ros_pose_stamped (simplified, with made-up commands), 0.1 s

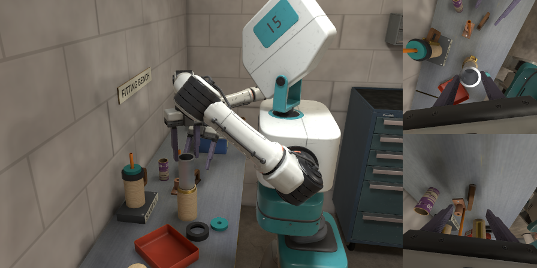R 393 -265 88, 15 55 -82, -96 27 0, 94. L 381 -31 247, 0 0 -100, -87 -50 0, 61. Base. Camera 161 956 748, 15 -91 -39, -99 -16 -1
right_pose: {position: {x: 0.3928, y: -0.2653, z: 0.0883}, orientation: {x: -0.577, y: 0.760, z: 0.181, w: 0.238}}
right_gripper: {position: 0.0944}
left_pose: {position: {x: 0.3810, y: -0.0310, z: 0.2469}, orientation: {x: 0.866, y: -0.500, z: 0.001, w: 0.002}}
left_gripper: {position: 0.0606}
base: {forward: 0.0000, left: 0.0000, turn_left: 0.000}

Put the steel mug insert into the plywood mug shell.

right_pose: {position: {x: 0.3927, y: -0.2655, z: 0.0881}, orientation: {x: -0.577, y: 0.760, z: 0.181, w: 0.238}}
left_pose: {position: {x: 0.3810, y: -0.0310, z: 0.2418}, orientation: {x: 0.866, y: -0.500, z: 0.001, w: 0.002}}
left_gripper: {position: 0.0508}
base: {forward: -0.0002, left: 0.0000, turn_left: 0.000}
